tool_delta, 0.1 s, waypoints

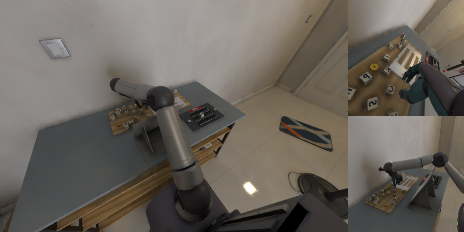R -220 531 644, 1 100 0, 83 0 55, 25, tips 15 27 124, 23 67 125, 6 67 126, -10 40 66, -22 39 60. Base. Head -31 44. Camera 1370, 0 70 71, 100 0 0

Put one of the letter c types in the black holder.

R516481504500501490499t500501500i500500500m500500500l500500500 B500500500 E502500
